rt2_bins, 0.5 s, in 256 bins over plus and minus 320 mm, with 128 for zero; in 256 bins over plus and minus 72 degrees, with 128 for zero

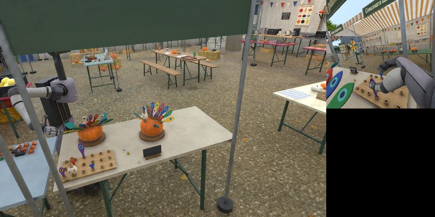R 312 -501 239, 80 43 -42, 56 -79 24, 35, tips 12 15 105, 20 63 105, 5 63 105, -9 33 55. Base. Camera 1239 -1516 936, -16 89 -43, 99 15 -5

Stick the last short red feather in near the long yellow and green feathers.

0 160 95 111 127 161 118 143 128 128 128 128 128 128 128 128 128 128 128 128 128 128 128
